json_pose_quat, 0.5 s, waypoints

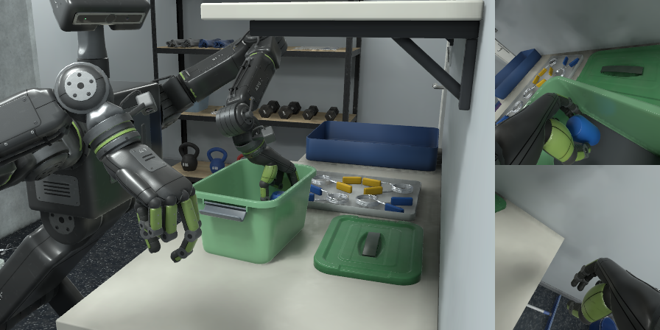R 393 -376 196, -1 0 -100, 100 -10 -1, 24, tips 15 27 124, 23 66 126, 6 66 125, -10 40 66, -22 39 59. L 389 143 74, 6 -11 -99, -61 -79 5, 48, tips 15 -15 124, 23 -78 125, 5 -77 125, -10 -43 57, -22 -41 51. Base. Camera 711 -925 487, -34 90 -28, 94 35 0
{"right": {"position": [0.393, -0.376, 0.196], "rotation": [0.002, -0.741, -0.671, 0.002], "gripper": 0.024, "thumb": [0.015, 0.027, 0.124], "index": [0.023, 0.066, 0.126], "middle": [0.006, 0.066, 0.125], "ring": [-0.010, 0.040, 0.066], "little": [-0.022, 0.039, 0.059]}, "left": {"position": [0.389, 0.143, 0.074], "rotation": [0.042, 0.945, -0.320, 0.045], "gripper": 0.048, "thumb": [0.015, -0.015, 0.124], "index": [0.023, -0.078, 0.125], "middle": [0.005, -0.077, 0.125], "ring": [-0.010, -0.043, 0.057], "little": [-0.022, -0.041, 0.051]}, "base": [0.000, 0.000, 0.000]}

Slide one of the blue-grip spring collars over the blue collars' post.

{"right": {"gripper": 0.025, "middle": [0.006, 0.067, 0.125], "ring": [-0.010, 0.040, 0.067], "little": [-0.021, 0.039, 0.059]}, "left": {"position": [0.389, 0.143, 0.095], "gripper": 0.053, "thumb": [0.015, -0.013, 0.124], "index": [0.023, -0.080, 0.125], "middle": [0.006, -0.081, 0.125], "ring": [-0.010, -0.041, 0.063], "little": [-0.021, -0.039, 0.058]}}
